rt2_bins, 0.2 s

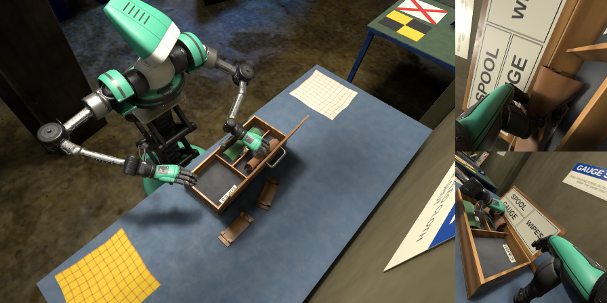R 500 -229 995, 31 30 -90, 64 64 43, 96, tips 15 -12 123, 21 106 124, 4 106 125, -12 107 122, -29 104 102. L 606 180 887, 47 46 -75, -88 16 -45, 17, tips 23 -25 125, 21 -59 127, 9 -55 128, -12 -52 120, -27 -53 109. Base. Camera 1039 -527 2069, -39 41 -82, 70 71 2

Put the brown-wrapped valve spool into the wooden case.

0 128 128 128 128 128 128 0 128 128 128 128 128 128 128 128 128 128 128 128 128 128 128 126 128 126 128 126 126 249 128 128 128 128 128 128 128 128 128 128 128 128 128 128 128 128 128 128
